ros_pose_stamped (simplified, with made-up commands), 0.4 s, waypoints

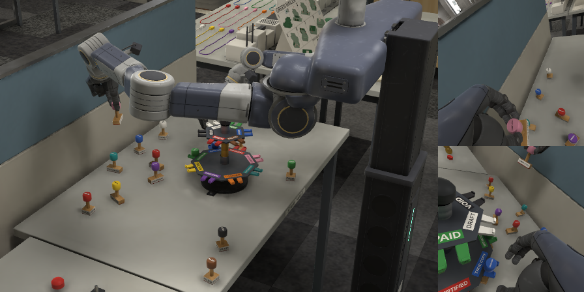R 462 -171 116, -13 18 -98, 77 63 1, 41, tips 15 18 125, 24 75 125, 6 75 125, -10 41 61, -22 40 56. L 646 87 259, -14 -15 -98, -73 68 0, 17, tips 15 -29 124, 24 -61 125, 7 -61 126, -10 -43 56, -22 -42 51. Base. Camera -366 1414 1005, 41 -78 -47, -89 -46 1
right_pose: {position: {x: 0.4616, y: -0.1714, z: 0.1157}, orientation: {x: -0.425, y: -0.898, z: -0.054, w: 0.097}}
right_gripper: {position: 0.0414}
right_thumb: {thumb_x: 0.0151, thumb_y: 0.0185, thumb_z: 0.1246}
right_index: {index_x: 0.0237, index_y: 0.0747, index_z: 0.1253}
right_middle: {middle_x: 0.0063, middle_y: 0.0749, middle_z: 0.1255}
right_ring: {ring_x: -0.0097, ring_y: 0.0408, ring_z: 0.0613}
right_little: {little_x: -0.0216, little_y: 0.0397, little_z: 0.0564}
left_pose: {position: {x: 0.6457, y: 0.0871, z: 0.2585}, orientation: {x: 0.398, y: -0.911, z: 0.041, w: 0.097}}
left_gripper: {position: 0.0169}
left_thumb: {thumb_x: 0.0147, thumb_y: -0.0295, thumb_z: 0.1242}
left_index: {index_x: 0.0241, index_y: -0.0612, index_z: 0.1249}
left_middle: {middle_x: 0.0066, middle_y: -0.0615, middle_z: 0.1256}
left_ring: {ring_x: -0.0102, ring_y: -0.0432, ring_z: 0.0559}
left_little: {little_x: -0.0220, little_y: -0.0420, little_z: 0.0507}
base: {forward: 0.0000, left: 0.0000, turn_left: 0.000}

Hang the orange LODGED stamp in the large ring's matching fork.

right_pose: {position: {x: 0.4605, y: -0.2303, z: 0.1033}, orientation: {x: -0.241, y: -0.954, z: -0.088, w: 0.152}}
right_gripper: {position: 0.0420}
right_thumb: {thumb_x: 0.0153, thumb_y: 0.0183, thumb_z: 0.1246}
right_index: {index_x: 0.0237, index_y: 0.0749, index_z: 0.1253}
right_middle: {middle_x: 0.0062, middle_y: 0.0751, middle_z: 0.1255}
right_ring: {ring_x: -0.0097, ring_y: 0.0408, ring_z: 0.0633}
right_little: {little_x: -0.0216, little_y: 0.0397, little_z: 0.0584}
left_pose: {position: {x: 0.5930, y: 0.0487, z: 0.3026}, orientation: {x: 0.193, y: -0.976, z: 0.019, w: 0.104}}
left_gripper: {position: 0.0025}
left_thumb: {thumb_x: 0.0151, thumb_y: -0.0422, thumb_z: 0.1204}
left_index: {index_x: 0.0230, index_y: -0.0558, index_z: 0.1231}
left_middle: {middle_x: 0.0063, middle_y: -0.0545, middle_z: 0.1227}
left_ring: {ring_x: -0.0103, ring_y: -0.0434, ring_z: 0.0559}
left_little: {little_x: -0.0217, little_y: -0.0420, little_z: 0.0506}
base: {forward: 0.0001, left: 0.0002, turn_left: 0.000}
